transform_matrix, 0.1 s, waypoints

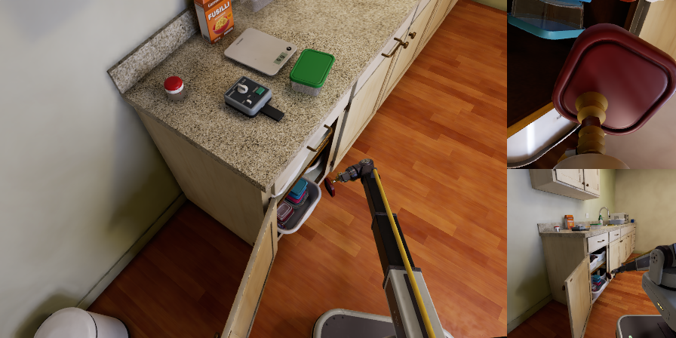R 271 -764 210, 85 52 -7, -49 75 -44, 0. Camera 408 -19 1612, 14 -48 -87, -98 -17 -7
matrix: 0.176 -0.490 0.854 0.271 -0.414 0.750 0.516 -0.764 -0.893 -0.444 -0.071 0.210; gripper: 0.000

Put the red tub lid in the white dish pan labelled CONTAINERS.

matrix: 0.248 -0.503 0.828 0.324 -0.374 0.738 0.561 -0.778 -0.894 -0.449 -0.006 0.191
